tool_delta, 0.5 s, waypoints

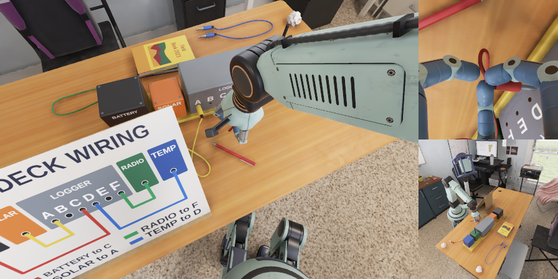R 68 470 255, -4 98 19, -18 -19 97, 7, tips 0 -18 133, 9 1 129, -8 1 128. Base. Head 17 66. Camera 524, 0 92 40, 100 0 0

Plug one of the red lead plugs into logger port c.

R508512511500501500498t500501500i484499489m515500489 B500500500
